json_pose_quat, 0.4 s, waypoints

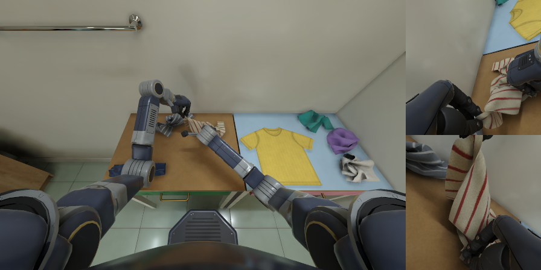R 537 -13 797, 2 -1 -100, 100 -8 2, 0, tips 14 39 125, 24 46 124, 6 51 126, -10 43 56, -22 42 51. L 598 98 932, 4 3 -100, -64 77 0, 0, tips 16 -41 125, 24 -50 126, 6 -44 124, -10 -43 56, -22 -42 51. Base. Head 0 54. Camera 107 0 1447, 58 0 -82, 0 -100 0
{"right": {"position": [0.537, -0.013, 0.797], "rotation": [0.007, 0.735, 0.678, 0.004], "gripper": 0.000, "thumb": [0.014, 0.039, 0.125], "index": [0.024, 0.046, 0.124], "middle": [0.006, 0.051, 0.126], "ring": [-0.010, 0.043, 0.056], "little": [-0.022, 0.042, 0.051]}, "left": {"position": [0.598, 0.098, 0.932], "rotation": [0.026, -0.342, 0.939, 0.009], "gripper": 0.000, "thumb": [0.016, -0.041, 0.125], "index": [0.024, -0.050, 0.126], "middle": [0.006, -0.044, 0.124], "ring": [-0.010, -0.043, 0.056], "little": [-0.022, -0.042, 0.051]}, "base": [0.000, 0.000, 0.000], "head": [0.002, 0.951]}

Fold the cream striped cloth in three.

{"right": {"position": [0.537, -0.016, 0.812], "rotation": [0.006, 0.735, 0.678, 0.006], "thumb": [0.016, 0.049, 0.121], "index": [0.023, 0.044, 0.124], "middle": [0.005, 0.045, 0.123], "ring": [-0.011, 0.043, 0.056]}, "left": {"position": [0.597, 0.098, 0.933], "thumb": [0.016, -0.053, 0.120], "index": [0.022, -0.043, 0.124], "middle": [0.006, -0.042, 0.123], "ring": [-0.011, -0.043, 0.056], "little": [-0.021, -0.041, 0.051]}, "head": [-0.001, 0.951]}
